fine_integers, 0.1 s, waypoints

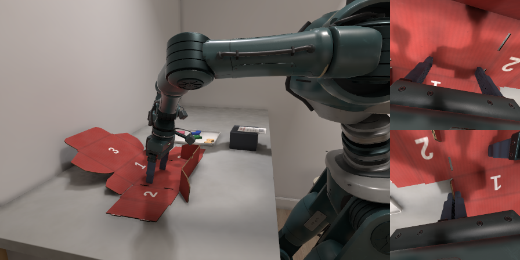R 588 -94 67, 20 1 -98, -1 100 0, 3. L 532 46 17, 20 0 -98, 1 100 0, 92. Base. Camera 223 740 362, 25 -93 -27, -97 -26 0
58838,-9369,6742,-193,29352,57,325,53210,4645,1662,150,29385,-38,9171,0,0,0

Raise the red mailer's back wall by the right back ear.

57094,-9034,6726,-344,30080,105,441,53090,4840,113,-49,29364,43,9200,30,16,2
